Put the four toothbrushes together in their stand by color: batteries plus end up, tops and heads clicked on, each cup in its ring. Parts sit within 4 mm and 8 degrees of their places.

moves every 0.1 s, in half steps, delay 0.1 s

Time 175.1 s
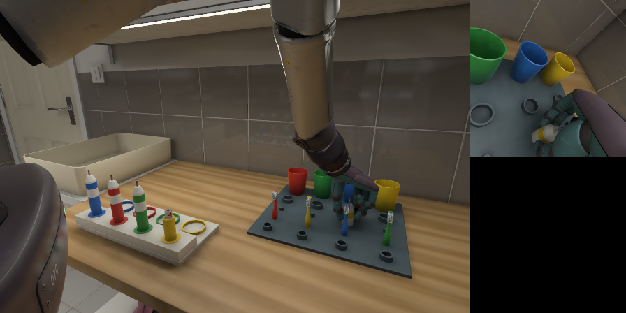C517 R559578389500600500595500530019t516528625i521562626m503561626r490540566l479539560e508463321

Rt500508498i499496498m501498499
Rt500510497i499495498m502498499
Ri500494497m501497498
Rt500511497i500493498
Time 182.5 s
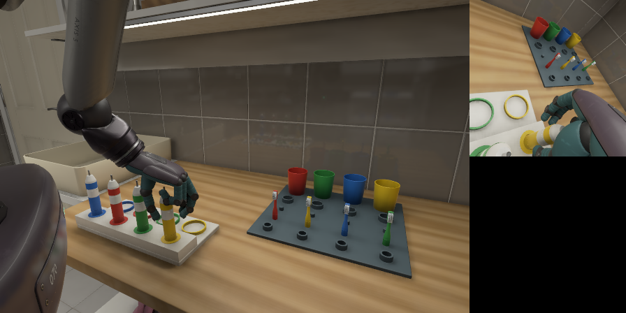C517 R461559368500600500596500530037t515521625i524572625m506573625r490540566l479539560e469429329

R499442497
hold
hold
hold
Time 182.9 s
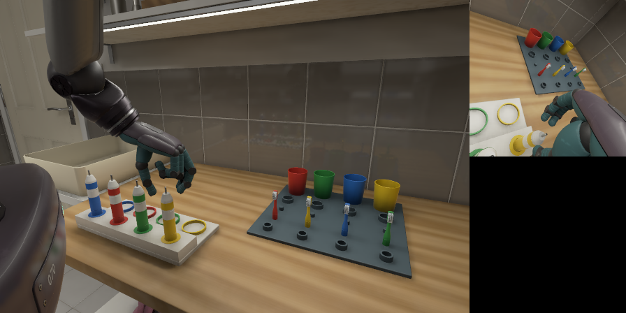C517 R461550368500600500595500530037t515521625i524572625m506573625r490540566l479539560e466423321

hold
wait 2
Rt500499500i500502501m500499500
Rt500492501i499510502m499492496
Rt499481501i495522501m499478479
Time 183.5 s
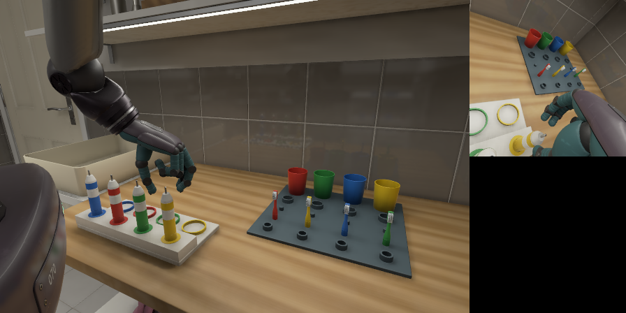C517 R461550368500600500595500530041t515517625i523579627m506567623r490540566l479539560e466423321

R499498497t500472499i493527498m499472459
Rt500475497i494522496m500481459
Ri496512497m500493475
Rm501499490
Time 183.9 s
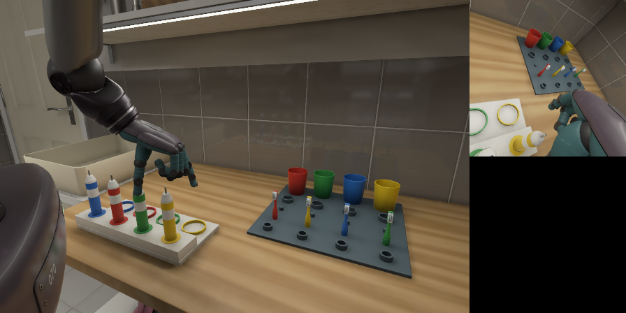C517 R461550368500600500595500530068t515490624i516604624m505543580r490540566l479539560e466423321

Rm501500495
hold
R503492497t500517502i499489502
R505476498m500500499
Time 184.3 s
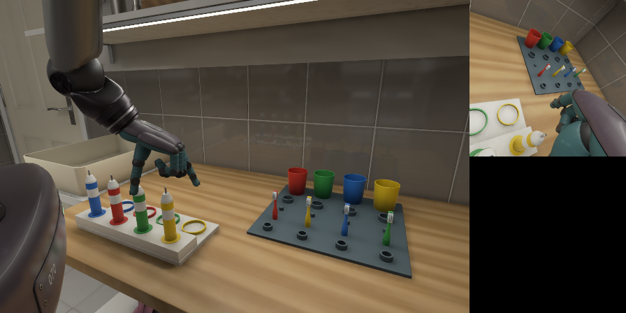C517 R461549368500600500595500530067t515491624i515603625m506543575r490540566l479539560e466423321

R518460499500504500500t500515501i500487501
R537450501500510500500t500510500i500490500
R562454503500516500500t500510499i500490499
R585468505500522500500t500512500i500490500
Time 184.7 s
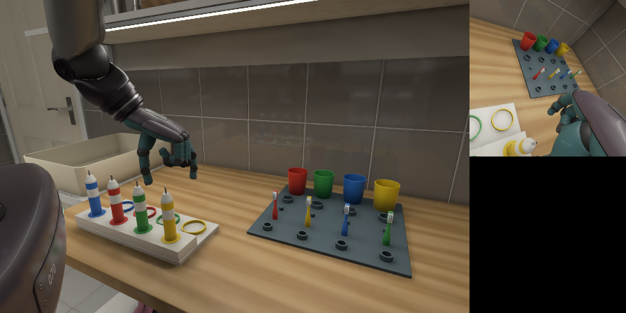C517 R466543369500600500597500526040t515510625i515587626m506543575r490540566l479539560e464419313

R609482506500528500500t500511500i500489500
R626494507500534500500t500510500i500488500
R638498508500536500500t500498500i500499500
R645498509501538498500t501513497i502485497m500500498r500501498l500500498
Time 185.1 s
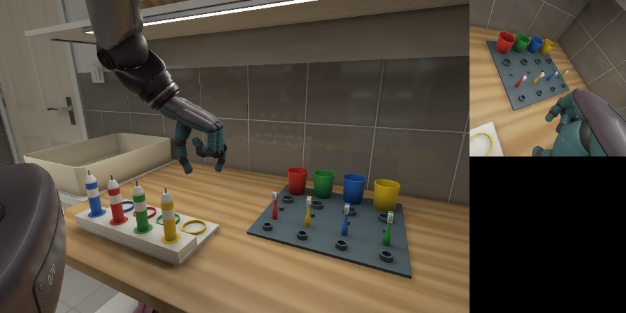C517 R485541370499600500600501509023t515521625i515575626m506543574r490540566l479539560e468420311

R647498508501538498500t500502500i500495500m500501500r500501500l500500499
R647498508501538498500t500503500
R647502508501538498500t501516496i501485496m500500499r500500499
R645506507501538498500t500499500i500501500m500500501r500499500
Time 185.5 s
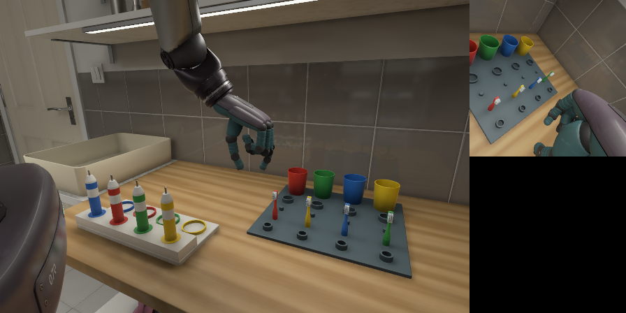C517 R508541373500600500599500488013t515527624i516566625m506544574r490541566l479539559e477425312

R645512507501538498500i499504501
R644520506500538500500m500500501r500500501
R643530508500538500500
R639540506501536498500
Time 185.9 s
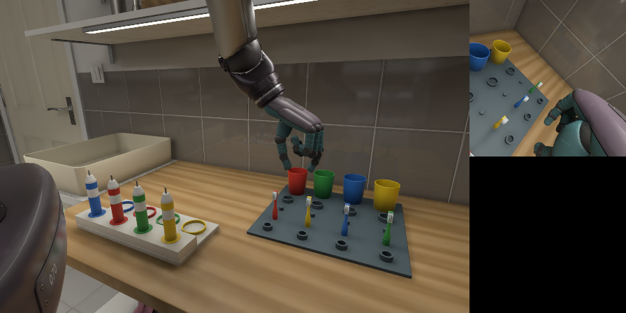C517 R535545375499600500593501464018t515524624i515570626m506544575r490540566l479539559e488434316

R628554506501534498500
R609566506501528498500
R582572503501522498500
R548570501
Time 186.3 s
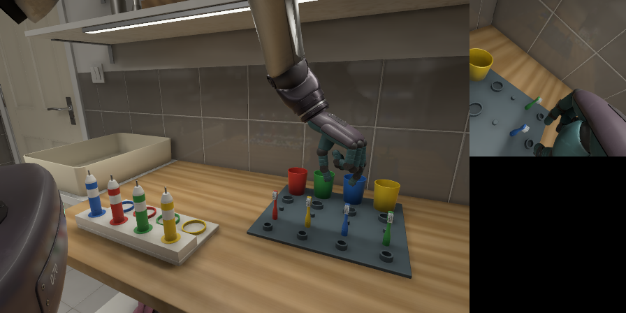C517 R551554376499600500587500451018t515524624i515570626m506544575r490540566l479539559e498447322

R522554499
R507532499
hold
hold
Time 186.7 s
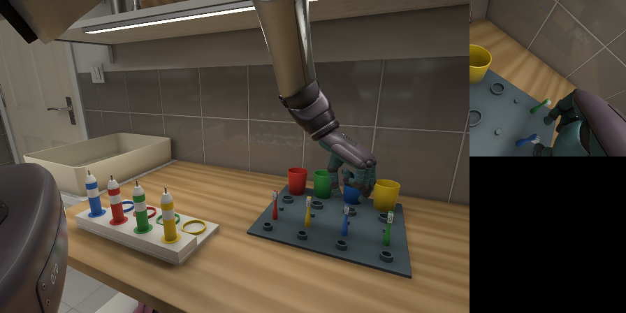C517 R554561376500600500586500449018t515524624i515570626m506544575r490540566l479539559e500453325

hold
hold
R497508497
R497516497
R497528497
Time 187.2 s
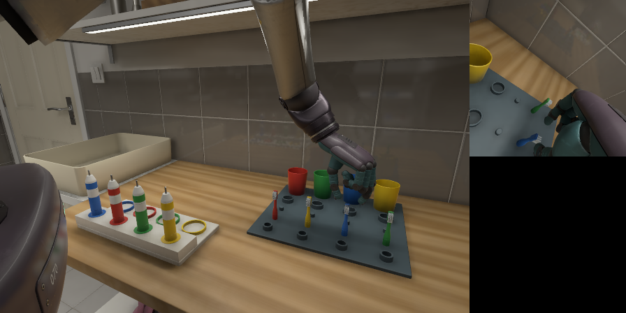C517 R553562376500600500586500449018t515524624i515570626m506544575r490540566l479539559e501453325

R497536497
R499536497
R499530497
R499518497
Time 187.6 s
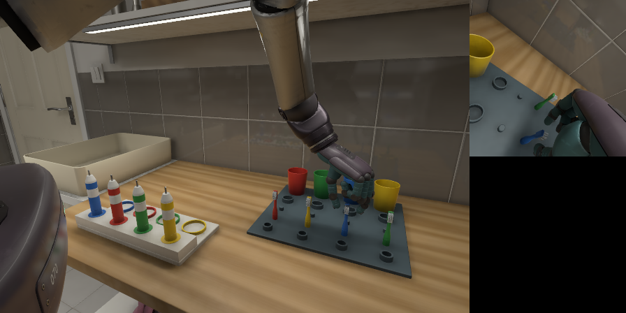C517 R553568376500600500586500449018t515524624i515570626m506544575r490540566l479539559e502457327

hold
hold
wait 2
Rt500504501i500494500
hold
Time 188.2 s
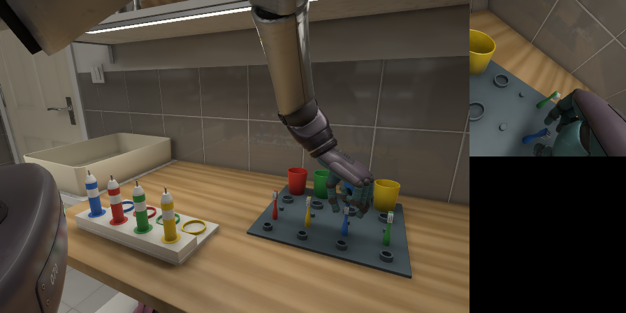C517 R553569376500600500586500449018t515524624i515570626m506544575r490540566l479539559e502457327

Rt500505500i501493500
Rt500506500i501493500
Rt500506500i501494500
Rt500505500i501493500
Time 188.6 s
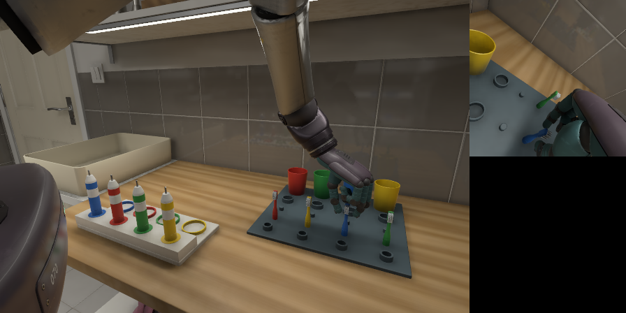C517 R553569376500600500586500449007t515530625i516561626m506544574r490540566l479539559e502457327

Rt500506500i501493500
Rt499506500i500493500
Rt500504499i500496499
Rt501506498i501492497m500500499r500500499
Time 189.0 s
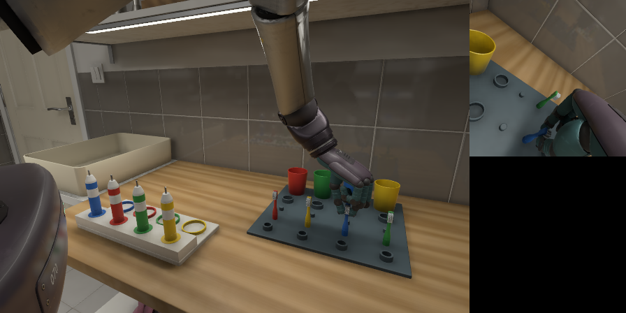C517 R553569376500600500586500449000t515535625i516555627m506544574r490540566l479539559e502457327

Rt502512495i502489495m500500497r500500497l500500498
Rt502519493i502486494l501500497
Rt502520493i502488495m500500497r500500497
Ri502489495m500500497r500500497l501501497
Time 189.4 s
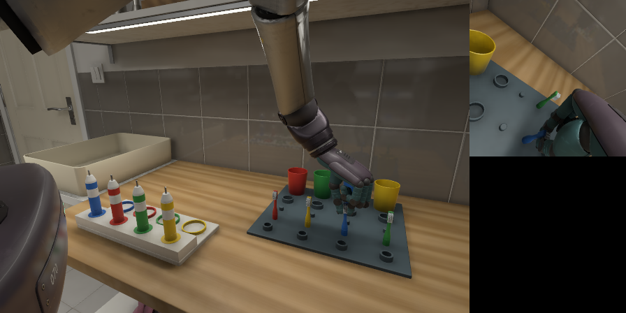C517 R553569376500600500586500449000t515533625i517551625m506544571r490540563l479539557e502457327

Rt502514496i501494497m500500497r500500497
Rt501509497i501493497m500500497r500500497l500500498
Rt501507498m500500497r500500497l500500498
Rm500500497l500500498
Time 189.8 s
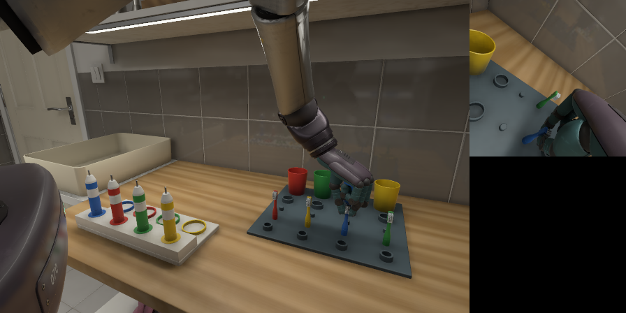C517 R553569376500600500586500449000t515536624i516555626m506544568r490540560l479540554e502457327

Rm500500497r500501498l500501498
R499494497
R499484497
R499470497m500501499r499501499l500501500
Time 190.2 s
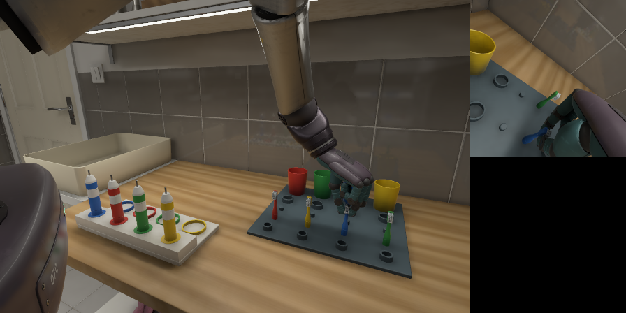C517 R553569376500600500586500449000t515535624i516554626m507544565r491541558l479541552e502457327

R499456497
R493438497
R482418496
R463402495
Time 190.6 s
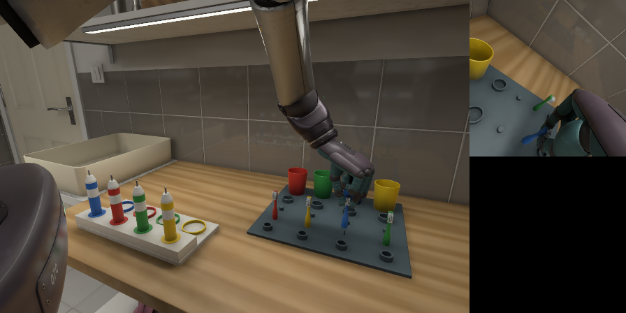C517 R553561376500600500586500449000t515535624i516554626m507545564r490542557l478542552e500451324

R441392494
R418394493497500501500
R401402492t502509498i502491497r500501499
R388412492t502510497i502489496m500500499l500500499
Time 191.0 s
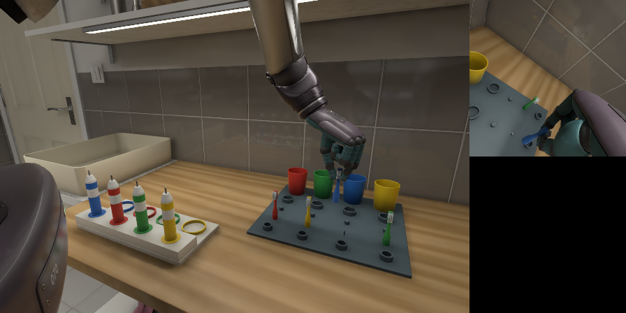C517 R543545375500600500586500449000t515535624i516554626m507545564r490542557l478542552e492439319

R379424493t502512496i502487495r500501499
R374432493497500501500t501514495i502486494
R369442495t502515495i503484494
R365450495t502517494i503483493
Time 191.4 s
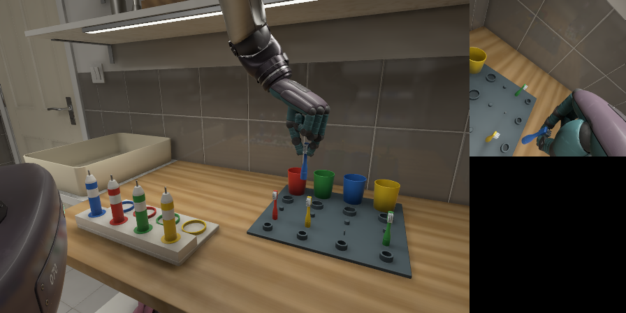C517 R524533375500600499586499449000t515536624i516554626m507545563r490543556l478542551e482429316

R362458496497500501500
R360464500
R359472502497500501500
R359478504497500501500
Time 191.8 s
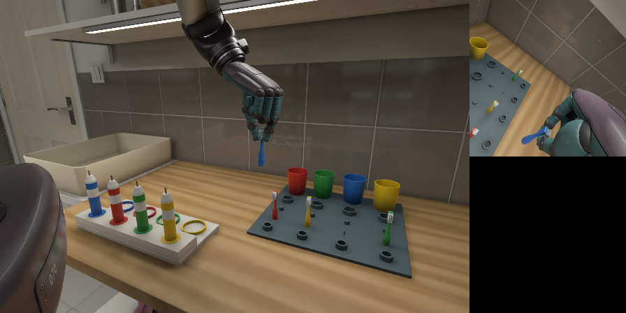C517 R502526375500600498586499449000t515536624i516554626m507545563r490543556l478542551e473424315

R358484505
R358488510496500500500
R358494514
R359496519
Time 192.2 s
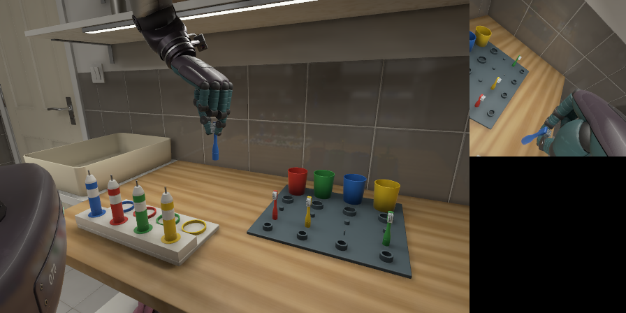C517 R479523376500600496586498449000t515536624i516554626m507545563r490543556l478542551e467423319

R358498521t502515495i503485494
R359498523497500501500t502510497i502490496m500500499
R359498528t501507498i501492497
R360500530497500501500m500501500
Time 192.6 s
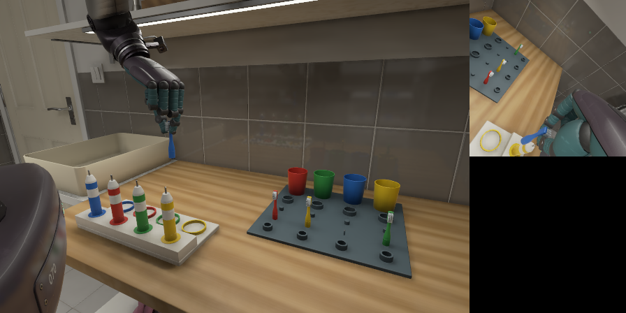C517 R457523380501600495586497449000t515536624i517554626m507545563r490543556l478542551e462426328

R361500533m500500501
R362500536497500501500
R362498540
R367500540498500499500
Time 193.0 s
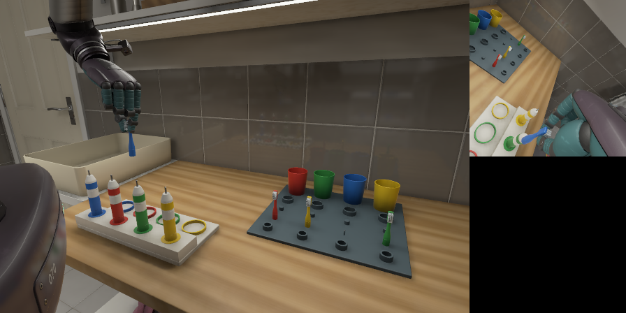C517 R432523387500600493586496449000t515535624i517554626m507545563r490543556l478542551e454432340

R374500539498500499500
R392506531
R415512524t501509498i501491497
R443522516t501510497i501489496
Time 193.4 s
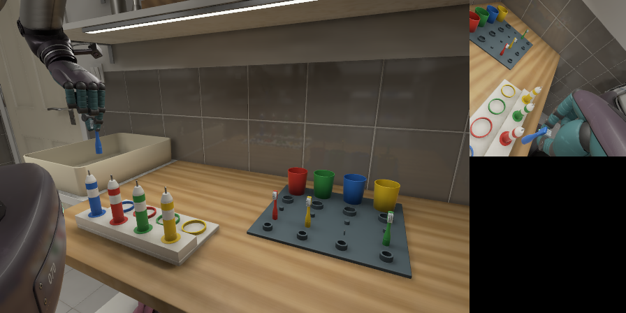C517 R415524393501600492586495449000t515535624i517554626m507545563r490543556l478542551e444440350

R468530508t501508497i501492497
R488528503
hold
R501508498t501508498
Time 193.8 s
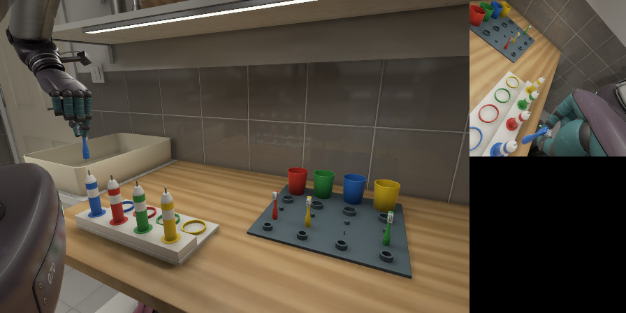C517 R409528394501600492586495449000t515535624i516554626m507545563r490543556l478542551e441443353

hold
hold
hold
hold
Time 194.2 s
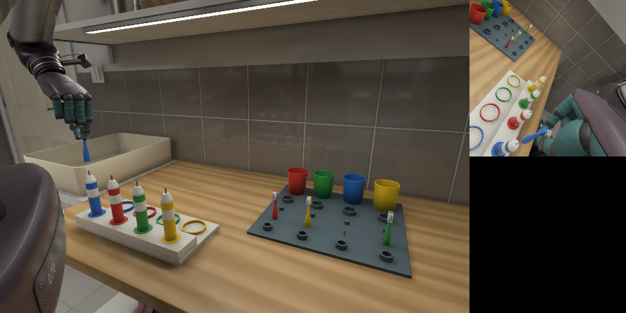C517 R409529394501600492586495450000t515535624i516554626m507545563r490543556l478542551e441443353

hold
R500508496501500503500
R500516496503500503500
R500522496
R502522496503502503500
hold
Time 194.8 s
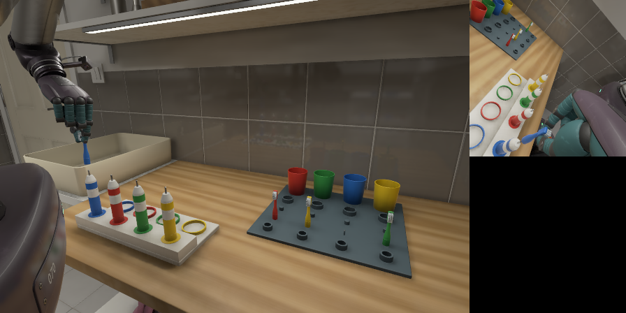C517 R409531394499600493586497449000t515535624i516554626m507545563r490543556l478542551e442444354

hold
R499502497
hold
hold
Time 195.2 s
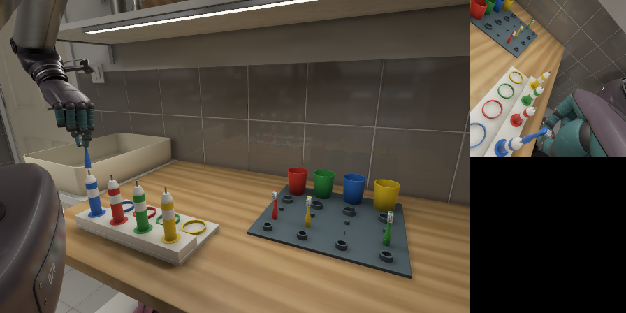C517 R409533394498600494586498449000t515535624i516554626m507545563r490543556l478542551e442444354

hold
R499502497
R499506497
R501508498
R501510498
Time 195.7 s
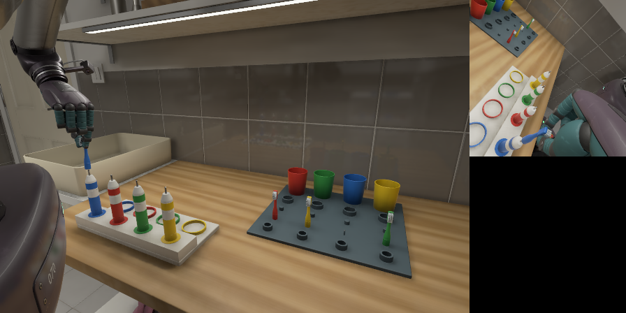C517 R409534394498600494586498449000t515535624i516554626m507545563r490543556l478542551e442444354

hold
hold
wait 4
R502502496
hold
